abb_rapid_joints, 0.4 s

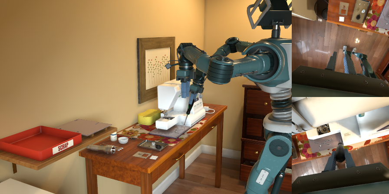R joints 103 29 -125 100 -104 56 -101, 511 -138 952, 30 -3 -95, -3 -100 2, 25. L joints 82 77 -70 123 95 -102 46, 356 329 1098, 0 0 -100, -1 -100 0, 23. Torso joints 474. Base. Camera -177 1588 1382, 50 -84 -21, -86 -51 -2
T_ROB_R: MoveAbsJ [102.6,28.6,-125.1,100.3,-103.6,55.8,-101.1], vmax, fine, tool0;
T_ROB_R: g_MoveTo 25.3;
T_ROB_L: MoveAbsJ [82.4,76.8,-69.9,122.9,95.3,-101.5,45.9], vmax, fine, tool0;
T_ROB_L: g_MoveTo 23.3;
Set_torso [474.2];
Set_base [0.0,0.0,0.0];

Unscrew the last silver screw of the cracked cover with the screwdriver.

T_ROB_R: MoveAbsJ [102.8,28.0,-126.1,100.0,-103.4,54.9,-151.0], vmax, fine, tool0;
T_ROB_R: g_MoveTo 0.3;
T_ROB_L: MoveAbsJ [82.2,76.8,-70.0,122.8,95.2,-101.4,45.8], vmax, fine, tool0;
Set_torso [475.0];
Set_base [0.0,-0.1,0.0];
